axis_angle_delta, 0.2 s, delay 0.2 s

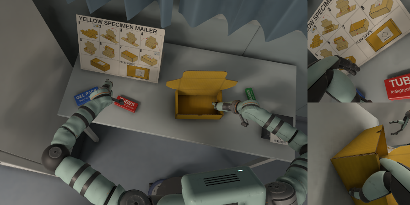R 520 -193 822, 47 -5 -88, 15 99 2, 6, tips 13 30 104, 18 48 105, 3 49 104. L 585 335 912, 0 -1 -100, -100 0 0, 73, tips 12 4 104, 18 -82 105, 4 -82 105. Base. Camera 94 168 2070, 35 -3 -94, -7 -100 0

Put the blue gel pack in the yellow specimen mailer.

right position: 0.0 0.0 -0.1; rotation: 0.94 -0.14 -0.30 0.1; gripper: 0.0; thumb: 0.3 0.8 -0.2; index: -0.1 -0.3 -0.1; middle: 0.0 -0.3 -0.2
left position: 2.5 9.3 -0.6; rotation: 0.04 0.02 1.00 14.8; gripper: 7.5; thumb: 0.0 0.1 0.0; index: 0.0 -0.1 0.0; middle: 0.0 -0.1 0.0
base: 0.0 0.0 0.0
